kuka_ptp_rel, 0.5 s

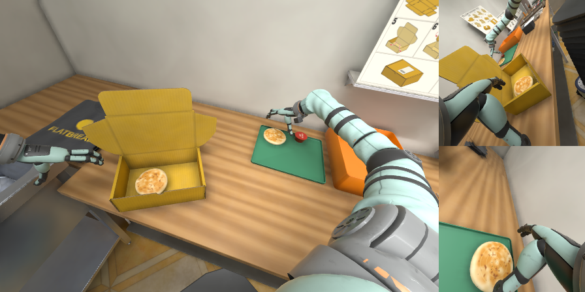R joints 14 73 0 70 102 -66 -2, 481 -606 897, 0 1 -100, 100 4 0, 81, tips 13 -29 92, 18 107 92, 3 107 94. L joints 64 42 -37 77 129 -99 -26, 542 117 967, -1 -8 -100, 8 99 -8, 81, tips 13 31 89, 18 -110 90, 4 -110 91. Torso joints 246. Base. Head -32 40. Camera 130 -47 1373, 57 -40 -72, -52 -85 6

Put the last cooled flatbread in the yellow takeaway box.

R: PTP_REL {A1 1.50, A2 -3.10, A3 -1.38, A4 -3.09, A5 -1.97, A6 1.76, A7 -3.02}
L: PTP_REL {A1 0.11, A2 -0.14, A3 -0.06, A4 -0.23, A5 -0.04, A6 -0.03, A7 -0.03}
